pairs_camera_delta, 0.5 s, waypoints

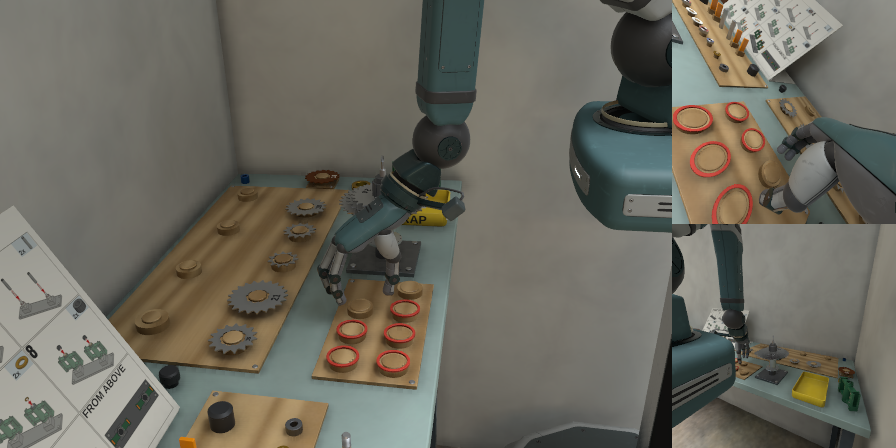R 39 93 934, 5 90 43, -99 11 -13, 54, tips 15 12 124, 24 81 126, 7 81 125. Base. Camera 533, -5 -90 -44

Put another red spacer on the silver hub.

position x=+1 y=-1 z=-1 rotation rx=+0.1 ry=-0.2 rz=+0.4 grip=-1 thumb thumb_x=+0 thumb_y=+1 thumb_z=+0 | base forward=-59 left=+0 turn_left=+0.1
